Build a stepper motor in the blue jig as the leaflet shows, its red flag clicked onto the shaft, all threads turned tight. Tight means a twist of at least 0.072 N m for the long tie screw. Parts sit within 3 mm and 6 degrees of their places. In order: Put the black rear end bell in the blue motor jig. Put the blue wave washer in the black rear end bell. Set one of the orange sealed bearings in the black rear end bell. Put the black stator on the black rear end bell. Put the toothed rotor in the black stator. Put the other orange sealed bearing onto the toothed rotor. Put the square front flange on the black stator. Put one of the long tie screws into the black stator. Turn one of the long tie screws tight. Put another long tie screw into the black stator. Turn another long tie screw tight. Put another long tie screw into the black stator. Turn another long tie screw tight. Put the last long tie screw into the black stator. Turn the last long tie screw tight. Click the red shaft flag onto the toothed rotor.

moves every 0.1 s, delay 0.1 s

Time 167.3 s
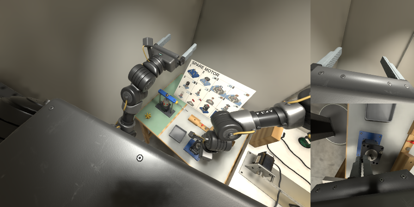C558 R558668275500600500535500594007e610567283 L525563357569480570570493429110e459640290

R500500500500557500500
R500500500500557500500
R500500500500558500500e503503498
R500500500501558500500
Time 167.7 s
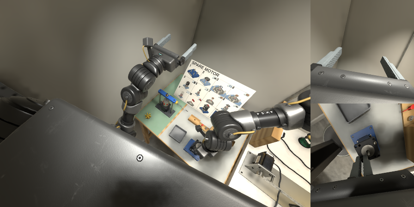C558 R558668275500600500586500550007e610568282 L525563357569480570570493429110e459640289

R499500500501558500500
R499500500500555500500
R499500500500542501500
R499500500500528501500e501500499
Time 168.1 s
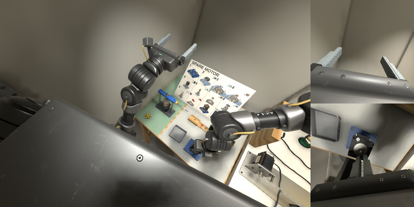C558 R558668275500600500594500467007e611570281 L525563357569480570570493429110e459640290

R499500500500519500500
R499500500500516500500
R499500500500516500500
R499500500500516500500
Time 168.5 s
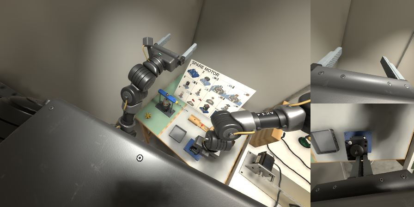C558 R558668275500600500582500442007e611570281 L525563357569480570570493429110e459640290

R499500500500516501500
R499500500500516501500
R499500500500512500500
R499500500500508500500
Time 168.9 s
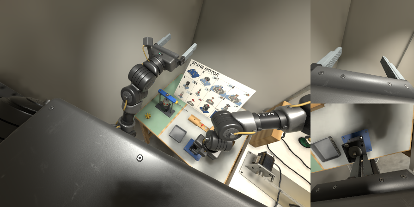C558 R558668275500600500569500427007e612571280 L525563357569480570570493429110e459640290

R499500500500506500500
R499500500500505500500
R499500500500505500500
R500500500500499500500
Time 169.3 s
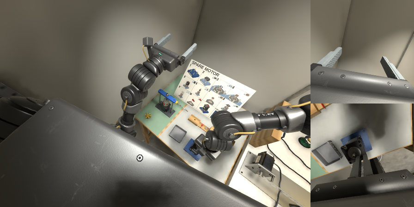C558 R558668275500600500561500421007e612571280 L525563357569480570570493429110e459640290

hold
hold
hold
hold
R500500500500511500500
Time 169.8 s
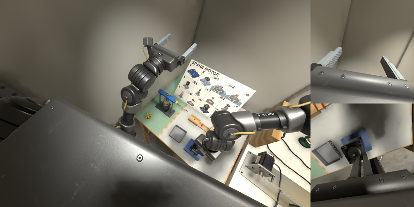C558 R558668275500600500562500421007e612571280 L525563357569480570570493429110e459640290

R500500500500521500500
R500500500500519500500
hold
hold
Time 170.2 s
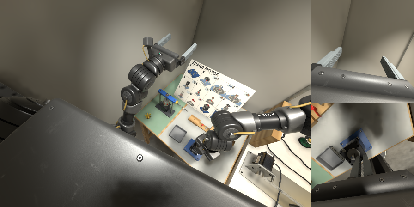C558 R558668275500600500545500411007e612572280 L525563357569480570570493429110e459640290

hold
R499500500500513500500
R499500500500523500500
R499500500500520500500
